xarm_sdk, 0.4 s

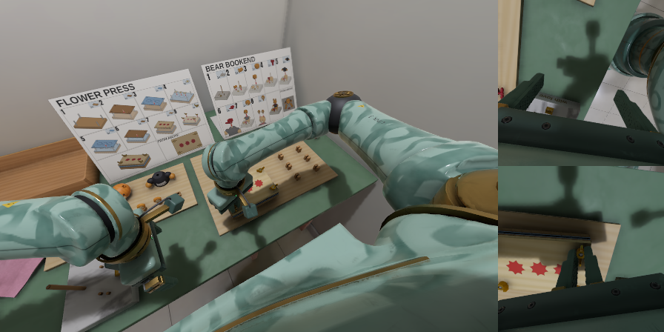R 342 -91 894, 1 0 -100, -33 94 0, 12. L 287 101 945, 0 -1 -100, -100 -10 0, 110. Base. Camera 139 -34 1351, 54 -28 -79, -46 -89 0
right.set_servo_cartesian([341.7, -90.9, 893.7, -179.8, 0.3, -160.8])
right.set_gripper_position(92)
left.set_servo_cartesian([286.8, 101.4, 945.0, 179.9, -0.5, -84.3])
left.set_gripper_position(850)
base.move(0.0, 0.0, 0.0)

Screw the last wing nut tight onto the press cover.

right.set_servo_cartesian([342.0, -90.7, 893.3, -179.7, 0.7, -207.0])
right.set_gripper_position(49)
left.set_servo_cartesian([287.0, 101.3, 945.0, 179.9, -0.5, -84.3])
base.move(0.1, 0.0, 0.0)
